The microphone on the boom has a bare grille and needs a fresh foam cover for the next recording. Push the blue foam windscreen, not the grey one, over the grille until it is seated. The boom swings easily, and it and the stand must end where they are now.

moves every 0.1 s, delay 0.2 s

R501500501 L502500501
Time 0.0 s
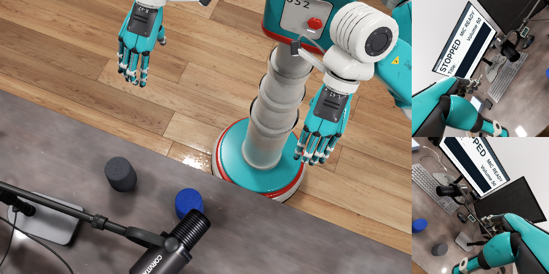C566 R483631338500600500460500408064t510492581i514569582m503570583r492570580l481569568e475631390 L540638311500600500540500592063t510508581i514431582m503430583r492430580l481431568e588637330

hold
Lr500507501l500501501
R502499502 Li501500500m501500500r500528496l501516505
Li502500500r501542478l504536497
Lm501500500r502534465l505541479
Lm501500500r501516471l503527470
Lr500503485l501508475
Lr500500497l500500490
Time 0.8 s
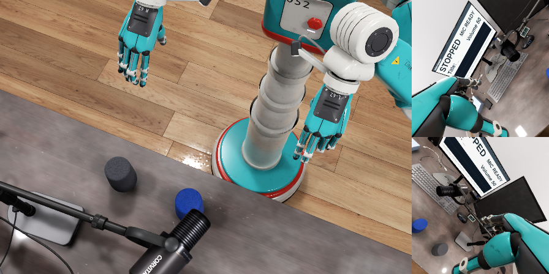C566 R483631338500600500460500408064t510492581i514569582m503570583r492570580l481569568e475631390 L540638311500600500540500592063t510508581i516431582m504430583r493473554l486472558e588637330

Lr500500498
R501501501 L501501501l501500499
R501506501e500504500 L501506501e499507500
R501513501e499510501 L501513501r500500499e499514499
R502520501e499516501 L501519501r500500499l500500499e500519499
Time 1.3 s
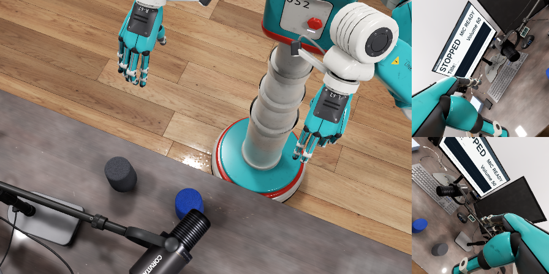C566 R483631338500600500460500408064t510492581i514569582m503570583r492570580l481569568e475632391 L540638311500600500540500592063t510508581i516431582m504430583r493474546l486475541e588638330

R502525500e498520501 L501524501r500500499e501523498
R501524501e498521501 L501525501r500500499l500500499e501523498
R501523501e499521500 L502523501e501522498
R502521501e500521498 L502521502e500522498
R502522501e500522498 L502522502e499523498
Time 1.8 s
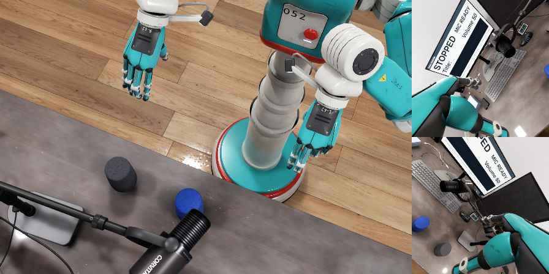C566 R483643338500600500460500408064t510492581i514569582m503570583r492570580l481569568e473642392 L540650311500600500540500592063t510508581i516431582m504430583r493474544l486475540e589649329

R501523501e499523498 L501524501e500523498
R501521501e499521498 L501521501e500520498
R501519502e499519498 L501519501e500519498
R502517502e500518498 L501517501e499518498
R502520501e500520497 L501520501e500520498
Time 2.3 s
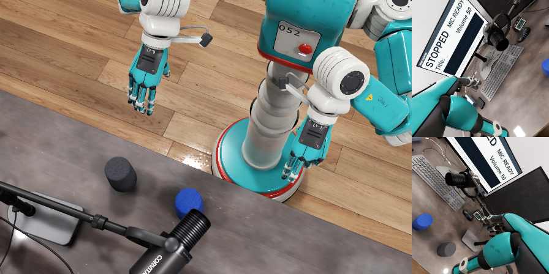C566 R483655338500600500460500408064t510492581i514569582m503570583r492570580l481569568e473653392 L540662311500600500540500592063t510508581i516431582m504430583r493474544l486475540e589660328

R501522501e499523497 L502522501e500521497
R501522501e499523497 L502522501e500521497
R501518502e500520496 L502518502e499519498
R502512502e501515496 L501512502e498515498
L501505502
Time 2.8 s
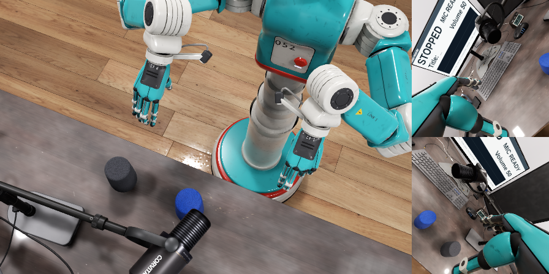C566 R483666338500600500460500408064t510492581i514569582m503570583r492570580l481569568e472665392 L540673311500600500540500592063t510508581i516431582m504430583r493474544l486475540e589671327

hold
hold
hold
hold
R500500497498500501500t500509501i500491501m500491500r500491500l500493504 L497504501500501500500
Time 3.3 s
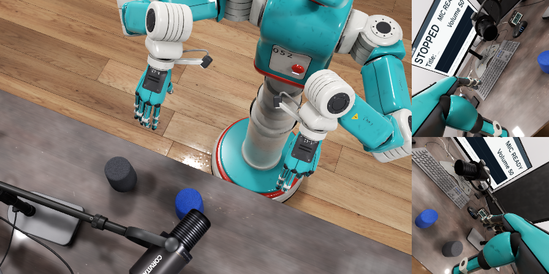C566 R483668338500600500460500408064t510492581i514569582m503570583r492570580l481569568e472666392 L540675311500600500540500592063t510508581i516431582m504430583r493474544l486475540e589673327

R498500493496500502500t500512501i500488501m500488500r500488500l500491504 L492509501e498502500
R496501487493499503500t500513500i500488500m500488500r500488500l500491504e500499500 L485517501500503500500e497501500
R494501480489499504500t500503500i500500499m500499500r500496500l500496501 L478524501500504500500e495503500
R492502474486499505500t501519498i500491500m500495500r500496500l500496501 L471530501500506501500e487510501
R491502469484499506500t500509500i500496500m500498500 L466534500500507501500e479515502
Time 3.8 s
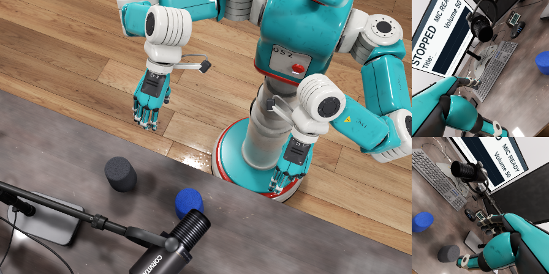C566 R481668332496599490461489409043t510505582i514557583m503558583r492558580l481559572e472666392 L534682312500600500543500590063t510508581i516431582m504430583r493474544l486475540e588673327

R490502468483499507500t502524494i500487499m500492499 L464537500500507500500e478515503
R490503468483499507500t500493500i500501500m500498500 L464537501500506500500e475517505
R490502468483499507500i500503500 L465536501500506501500e474516507
R490502468483499507500t499485502 L465536501500507501500e473516510
R491502468483499507500 L465536500499507500500
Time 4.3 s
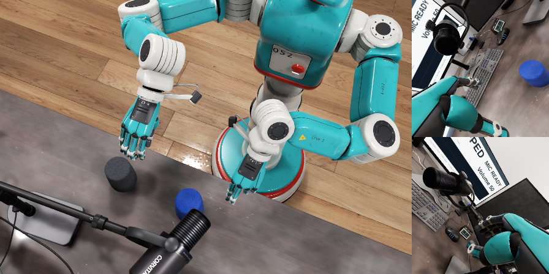C566 R475669316486592464465462415024t511518581i514550583m503553583r492555580l481557572e473671388 L516699311500600500553500585063t510508581i516431582m504430583r493474544l486475540e576681329

R491502468483499507500i500501500 L466536501499507500500
R492502471485499506500 L469533501500506501500
R494502476487499505500 L474527501500505501500e473501516
R496501484491499504500 L483519501500504500500e479498514
R499500491494499502500 L490510500e484497512
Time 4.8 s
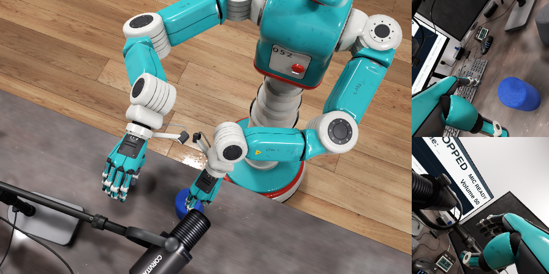C566 R469670298477576440473435429037t510507582i514554583m503554583r492555580l481557572e476677381 L497718311500600500563500578063t510508581i516431582m504430583r493474544l486475540e561686337

R501500496497500501500 L496505501500501501500
hold
hold
L503499502
hold
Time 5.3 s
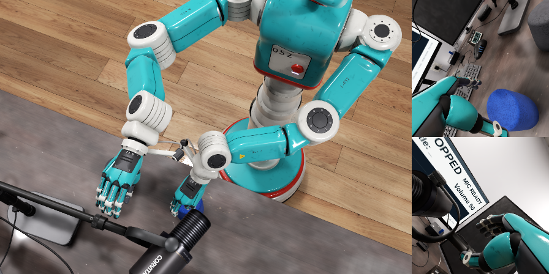C566 R468671294475571434475429434037t510507582i514554583m503554583r492555580l481557572e477678380 L493722311500600500565500576063t510508581i516431582m504430583r493474544l486475540e557686339

hold
hold
R502499502
R503498503
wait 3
R501503498 L503501502
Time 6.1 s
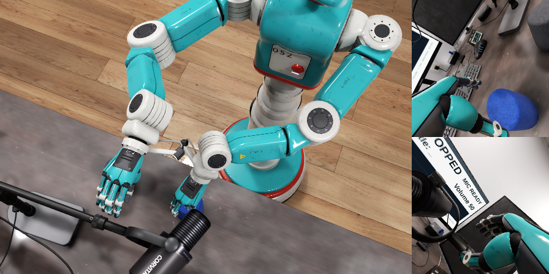C566 R468670294475571434475429434037t510507582i514554583m503554583r492555580l481557572e477677380 L493722311500600500565500576063t510508581i516431582m504430583r493474544l486475540e557686339

R500506495 L504504503
R498510491 L505508503
R497513488 L505510502e499501500
R497514487 L504512502
R498513489t500505500i500495500m500495500r500495500l501496500 L503512502
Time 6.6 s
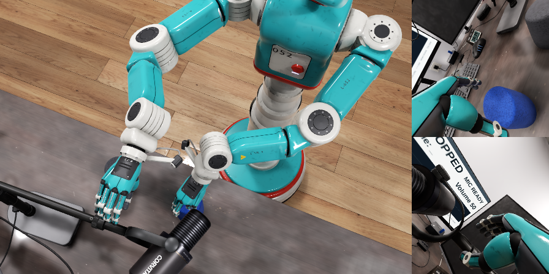C566 R466674290475571434475429434037t510507582i514554583m503554583r492555580l481557572e479679377 L493726312500600500565500576063t510508581i516431582m504430583r493474544l486475540e558687339

R499509493 L502511502
R500505497t500505500i500495500m500495500r500495500 L502510502
R501502500t500504500i500495500m500495500r500495500l500497500 L503507502
Rt500504500i500494500m500495500r500495500l500497500 L503504501
Rt500504500i500494500m500495500r500495500
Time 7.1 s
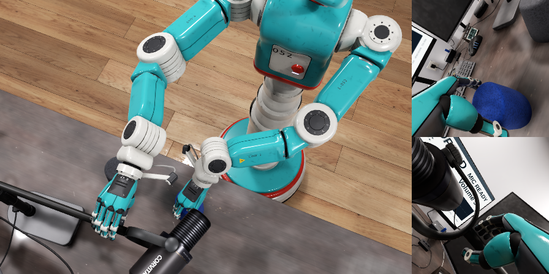C566 R465679286475571434475429434026t510512582i514549583m503548583r492549580l482552572e482679374 L494732312500600500565500576063t510508581i516431582m504430583r493474544l486475540e558689340

Rt500504500i500494500m500495500r500495500l500497500 L502500502
Rt500505500i500494500m500495500r500495500l500497500
Rt500505500i500494500m500495500r500495500l500497500
Rt500505500i500494500m500494500l500497500
Rt499500500i500497500m500494500r500500499l500496500
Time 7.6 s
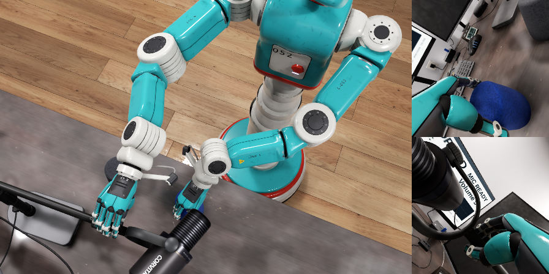C566 R465679286475571434475429434012t510518582i514540583m503541583r492542581l482547572e482679374 L493732312500600500565500576063t510508581i516431582m504430583r493474544l486475540e557690340

Rt500504499i500496499m500499499r500498499l500491500 L503499502
Rt501511496i499493497m500498498l500488500
Rt502518493i499491496m500497497
Rt502518493m500496498l501496499
Rt502520493i500492497r500499500l502494498
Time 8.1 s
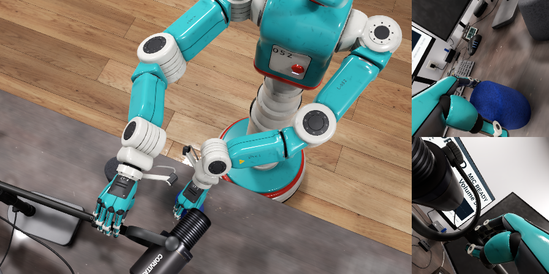C566 R465679286475571434475429434009t510519582i513536583m502538582r492540580l481540574e482679374 L494732312500600500565500576063t510508581i516431582m504430583r493474544l486475540e558690340

Rl502493498
Rl501495498
Rt502519493r500498500
hold
R503499503
Rr500498499l501497499
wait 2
Lt500495501i500505501m500505500
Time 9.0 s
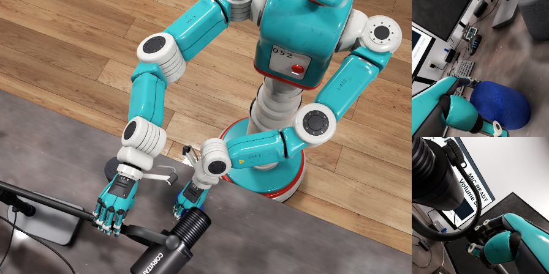C566 R465679286475571434475429434007t510520582i514536583m502538582r492539580l482542573e482679374 L493732312500600500565500576063t510508581i516431582m504430583r493474544l486475540e558690340

hold
Lt500496501i500503501m500501500
Lm500499500r500500499l500499499
L503497502
L503494502t500498500i500503500
L504488502r500500499
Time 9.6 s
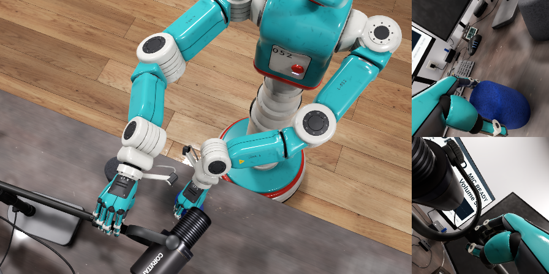C566 R465679286475571434475429434007t510520582i514536583m502538582r492539580l482541573e482679374 L493732312500600500565500576061t510504582i516433583m504433583r493474543l486474539e558690340

L505481502498500501500
L508474502495499503500t500498501i499501500
L512469504492499506500t500497501m500501500
L515466504489500509500
L517466504486500511500i500502500
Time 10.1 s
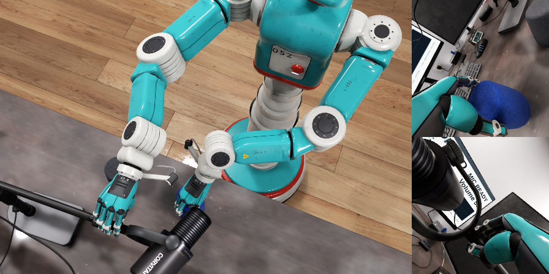C566 R465679286475571434475429434007t510520582i514536583m502538582r492539580l482541573e482679374 L496722312495600493564508576060t510504582i515435583m504433583r493474543l486474539e563686335

L519466505485499512500t500498500e525490488
L519466505484499512500
L519467505484499512500t500499500
L519467505485500511500
L518468504485500511500
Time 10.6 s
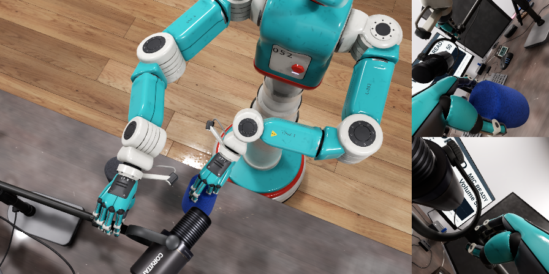C566 R465679286475571434475429434007t510520582i514536583m502538582r492539580l482541573e482679374 L504703313475591467558542570058t510503582i516435582m504434583r493474543l486474539e577681329

Rt503519492m501498499r500499500l502497499 L518468504484499512500
L517470503484499512500t500498500m500501500
L515475502485499512500e514497498
L512480501485499511500
Rt502518493l501498499 L510485499484499511500
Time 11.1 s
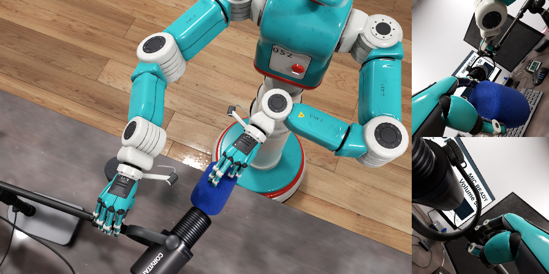C566 R465679286475571434475429434007t510520582i514536583m503538582r492540580l482542572e482679374 L512687314457571443545571555058t510502582i516435582m504434583r493474543l486474539e586679327

L508489498484500512500
L507491498485500512500
Rl500499500 L507491498485499512500
L507491497485499511500e504507501
L506492497485499511500e503505501
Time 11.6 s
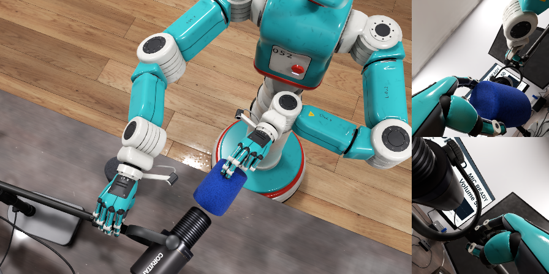C566 R465679286475571434475429434007t510520582i514536583m503538582r492539580l483542572e482680374 L516680312446542427527591532057t510502582i516435582m504435583r493474543l486474539e591683327

L506492498486500510500t500499500
Rt503516494i499493497m500498500 L505493499489500509500
Rt503514496i499494498m500499500 L504496499492499506500
Rt503516494i499493497 L503497500495499504500
Rt503518494i499492497m500498499 L502498500
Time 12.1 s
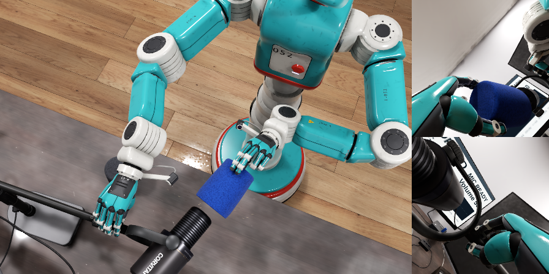C566 R465679286475571434475429434008t510520582i514537583m503538583r492540580l482542572e482679374 L518676310442516420511599511057t510502582i516436582m504435583r493474543l486474539e592686327

Rt503519493
hold
Rl501498499
hold
hold
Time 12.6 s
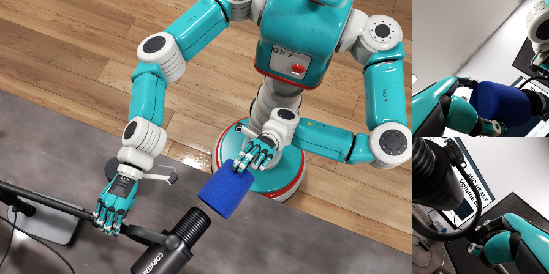C566 R465679286475571434475429434007t510520582i513537583m503538583r492540580l482542572e482679374 L518676310442513419509599510057t510502582i516436582m504435583r493474543l486474539e592686327

Rl500499500 L502499502
L503498502
hold
hold
hold
L500500501
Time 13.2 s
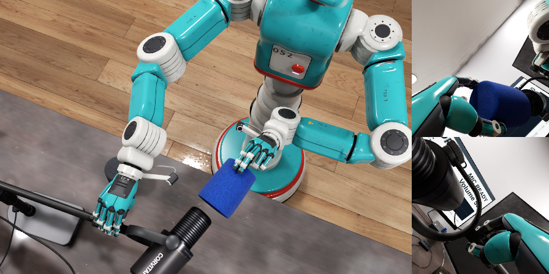C566 R465679286475571434475429434007t510520582i513537583m503538583r492540580l482543572e482679374 L518676310442513419509599510057t510502582i516436582m504435583r493474543l486474539e592686327

L498500500498500501500
L497501499497501502500
L497501499497501503500
L497501499498500503500
L497500498
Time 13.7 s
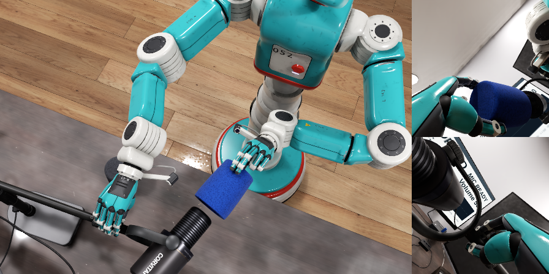C566 R465679286475571434475429434007t510520582i513537583m503538583r492540580l482543572e482679374 L516676309441509420507600507057t510502582i516436582m504435583r493474543l486474539e591687328

L497499497499500500500
L498499497
L498500498
L499502499499500501500
L500504500498500502500
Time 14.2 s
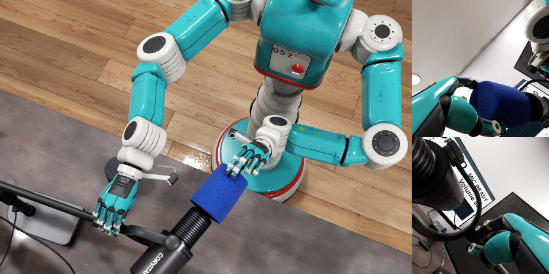C566 R465679286475571434475429434007t510520582i513537583m503538583r492540580l482543572e482679374 L514676308441508419506600505057t510502582i516436582m504435583r493474543l486474539e589688328

L501505500497500503500
L501504500497500503500
L501502500i500500501
Lt500501500i500499500m500499500r500500501
Lt500502500i500499500
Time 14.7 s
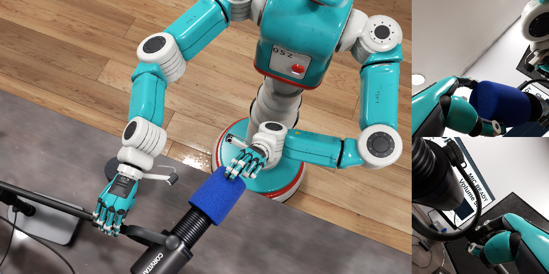C566 R465679286475571434475429434007t510520582i513537583m503538583r492540580l482543572e482679374 L514679307441502419502600501057t510502582i516435583m504435583r493474543l486474539e588690328

Li500499500
L501500500
L500500500499500501500
L500501500498500502500
L499502499497500503500
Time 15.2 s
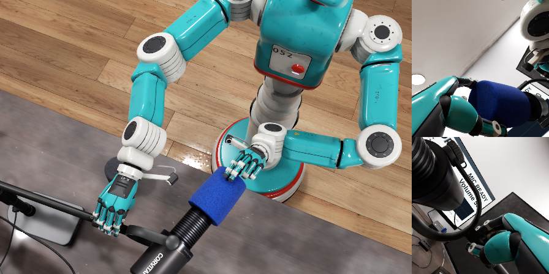C566 R465679286475571434475429434007t510520582i513537583m503538583r492540580l482543572e482679374 L513679307441502419502600501061t510505582i516433583m504434583r493474544l486474539e587690328

L498501497497500502500i500501500
L498500497498500502500
Rm499497498l499499500 L497500498498500502500
L497501499498500502500i500501500
L497501501498500502500t501499501
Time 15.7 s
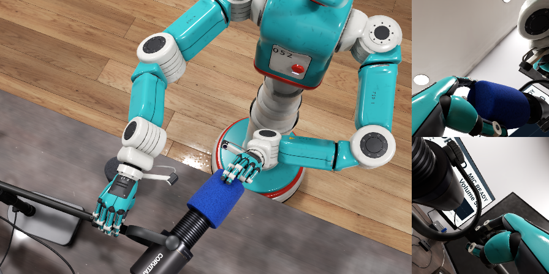C566 R465679286475571434475429434007t510520582i513537583m503538583r492540580l482543572e482679374 L512680305441496419498600497061t510505582i516434583m504434583r493474544l486474539e585691329

L497500501t501498501
Rm501498499l500498500 L497500501499500501500
L497500500i500500501
L497500500
L499500500499500500500
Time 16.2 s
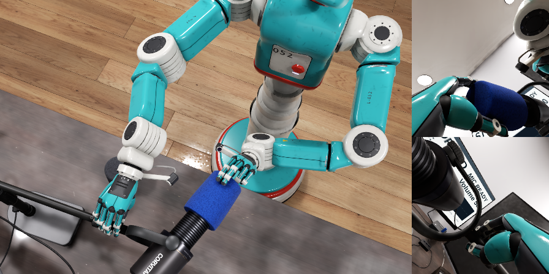C566 R465679286475571434475429434008t510520582i513537583m503538582r492540580l481542572e482679374 L510680305441493419495600494062t510505582i516433582m504433582r493474544l486474539e582692330

R502499502i500491496m500497499l501497499 L502499501500500500500
Lt500499500r500500499
R502499503 L501499501
hold
hold
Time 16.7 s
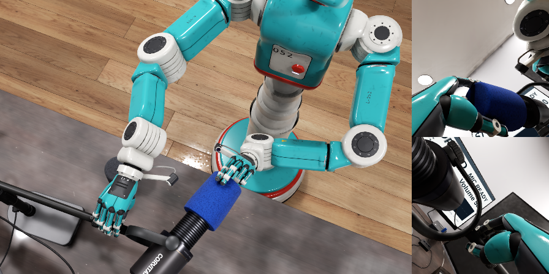C566 R465679286475571434475429434007t510520582i514537583m503538583r492540580l482542572e482679374 L509680305441492419495600494063t510505582i516432583m504433583r493474543l486474539e582692330

hold
Li500501500
L500499499m500501500
L500499498t500502500i500499500m500498500
L500499498t500503499i501500500m500497500
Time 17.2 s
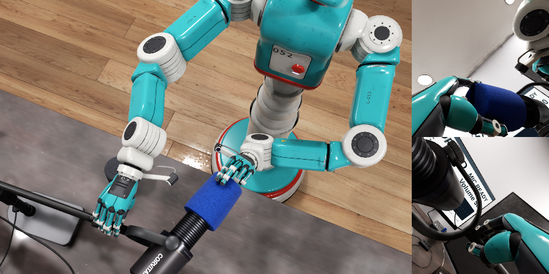C566 R465679286475571434475429434007t510521582i514537583m503538583r492540581l482543572e482679374 L509680304441492419495600494062t510504582i515432583m504433583r493474543l486474539e582692330

L499499497t500502500i500501500
L499499497i500501500
L500499497
L499499497
L497499496
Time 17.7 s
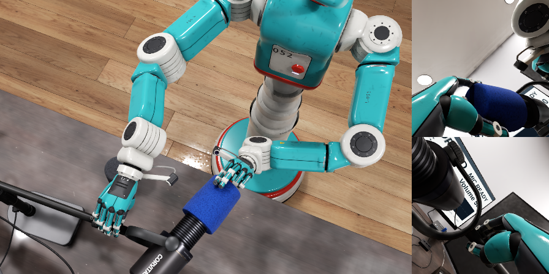C566 R465679286475571434475429434007t510521582i514538583m503539583r492540581l482543572e482679374 L509680303441492419495600494063t510508581i516432583m504430583r493474543l486474539e581692330

Rt503517493m500496498r500497499l500498500 L497499496i500499500
L498499496t500498501
L498499497
L498499497
L497499497t500498501
